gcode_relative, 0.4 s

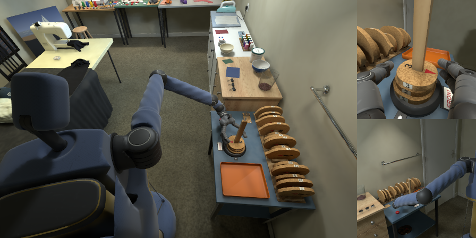R 261 -802 78, -98 -10 -19, -10 99 0, 113, tips 0 -68 177, 15 62 179, -15 73 178. Base. Camera -281 -339 1060, 63 -9 -77, -20 -98 -5

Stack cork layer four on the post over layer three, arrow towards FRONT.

G91 G1 X21.8 Y-1.1 Z24.4 A-0.7 B-2.3 C0.0 S122.6
M100 (index) 0.0 1.6 0.0
M100 (middle) 0.0 -5.7 0.2
